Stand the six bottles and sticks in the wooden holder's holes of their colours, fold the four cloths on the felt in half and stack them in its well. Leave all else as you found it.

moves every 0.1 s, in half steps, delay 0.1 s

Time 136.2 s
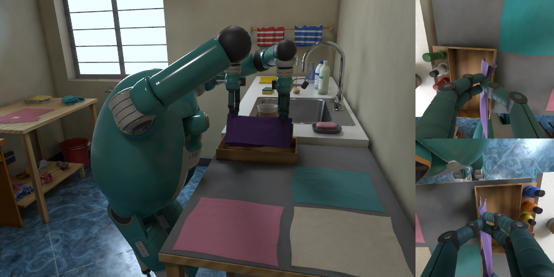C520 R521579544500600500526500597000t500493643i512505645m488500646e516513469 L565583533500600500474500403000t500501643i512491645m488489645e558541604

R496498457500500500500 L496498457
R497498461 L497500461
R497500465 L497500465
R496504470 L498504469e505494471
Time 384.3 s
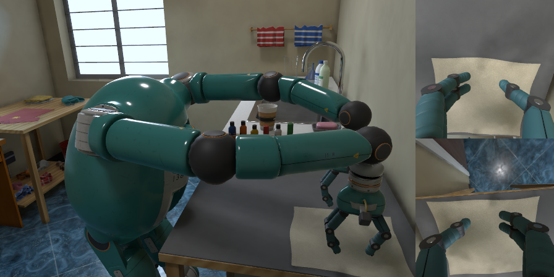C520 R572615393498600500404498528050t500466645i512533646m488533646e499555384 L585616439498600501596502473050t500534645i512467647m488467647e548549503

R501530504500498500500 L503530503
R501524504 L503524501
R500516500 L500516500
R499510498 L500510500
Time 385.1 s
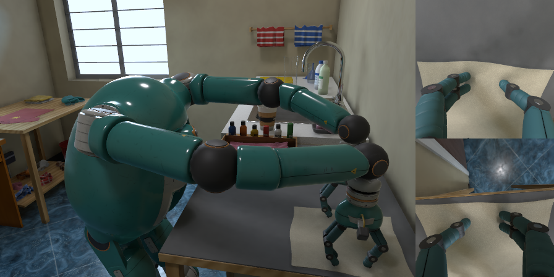C520 R572622394498600500404498527049t500466645i512533646m488533646e500559384 L585623439498600501596502473050t500534645i512467647m488467647e549553502

hold
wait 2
L500502500
hold
Rt500498500 L502502499
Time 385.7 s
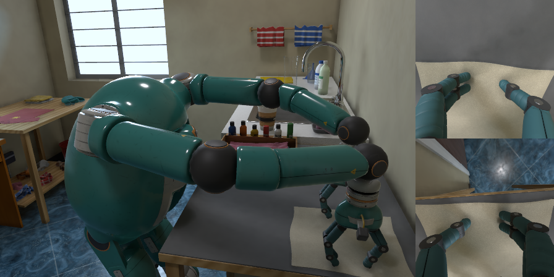C520 R572622394499600500404499527049t500467645i512533646m488533646e500559384 L585623439498600501596502473050t500534645i512467647m488467647e549554502

L502502499
Rt500498501
L500502500
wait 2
Rt500505500i500495500m500495500
Lt500499500
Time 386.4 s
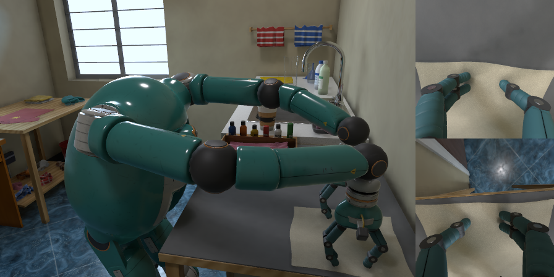C520 R572622394499600500404499527049t500466646i512533646m488533646e500559384 L585623439498600501596502473050t500535645i512467647m488467646e548554502

Rt500505500 L500504500
Rt500505500i500495500m500495500
Rt500506500i500495500m500495500
Rt500501499i500495500
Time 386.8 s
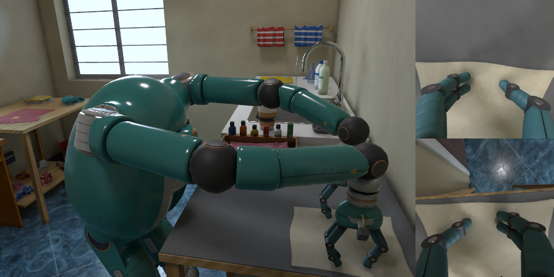C520 R573622394499600500404499527042t500468646i512527646m488527646e500559384 L585623439498600500596502473050t500534645i512467647m488467646e549554502

Ri500495500m500496500
Ri500495500m500496500
Rt500501500i500495500m500496500
Rt500500501i500495500m500496500
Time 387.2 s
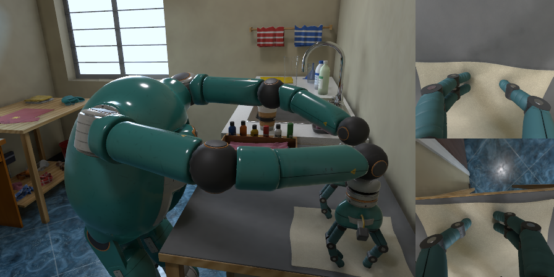C520 R572622394499600500404499527037t500467645i512522647m488522646e500559384 L585623439498600500596502473050t500535645i512467647m488467646e549554502

Ri500495500m500496500 Li500499500
Ri500495500m500496500
Ri500495500m500496500
Ri500495500m500496500 Lt500499501m500500501
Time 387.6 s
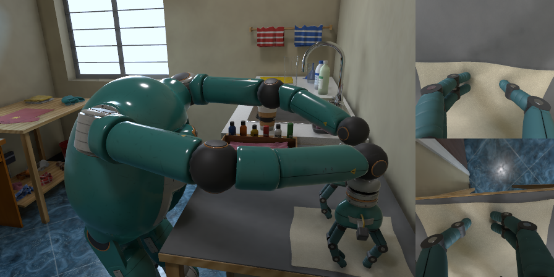C520 R572622394499600500404499527032t500467646i512516647m488517646e500559384 L585623439498600500596502473050t500535645i512467646m488467646e549554502

Ri500495500m500496500
Ri500495500m500496500
Ri500495500m500496501 Lt500499500
Ri500494500m500496501
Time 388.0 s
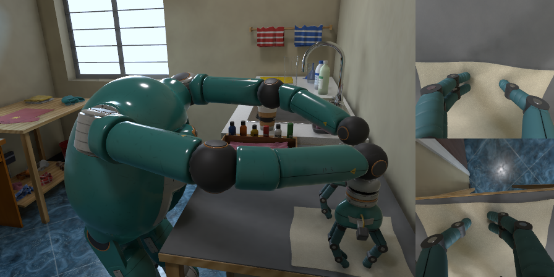C520 R572622394499600500404499527027t500467646i512511647m488513647e500559384 L585623439499600500596501473050t500534646i512467646m488467647e549554502

Ri500494500m500495500 Li500501500
Rt500500499i500494499m500493499
Ri500494499m500493499 Lt500499499
Ri500494500m500494500 Lm500499500
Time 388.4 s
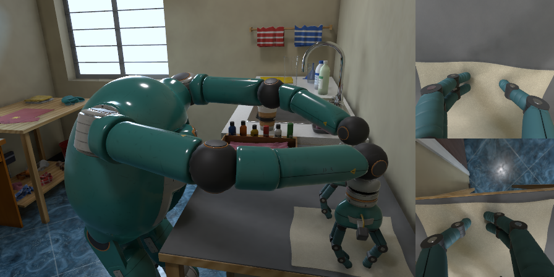C520 R572622394499600500404499527022t500467645i512505647m488507647e500559384 L585623439498600500596502473050t500534646i512467646m488467647e549554502

Rm500495500
Rm500494500
Rt500503500i500497499m500497499 L502504499m500499500
Rt500507499i500494497m500496497
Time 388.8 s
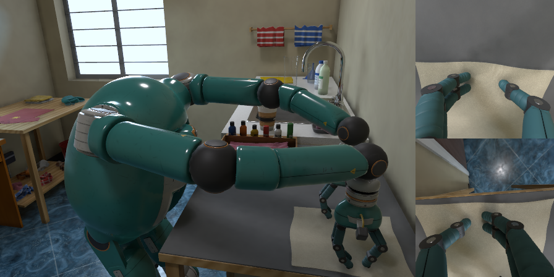C520 R572622394498600500404498527017t500467645i512503647m488501647e500559384 L585623439498600500596502473049t500534645i512467646m488467647e548554502

Rt500502500i500498499m500499499 Lt500501500m500499500
Rt500504501m500500501
Rt500503501
Rt500504501m500500501 Li500499500
Rt500505500
Rt500506500
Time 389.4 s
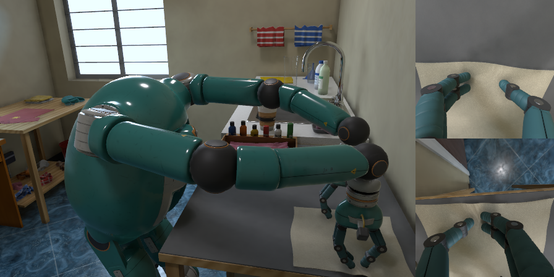C520 R573622394499600500404499527010t500474646i512501646m488500647e500559384 L585624439498600500596502473051t500534645i512467646m488467646e548554502

hold
Rt500504499i500498499m500498499
Rt500507498i500495498m500495498 L500502500500500500500
Rt500510497i500493497m500493497 Li500500501
hold
Rm500497498
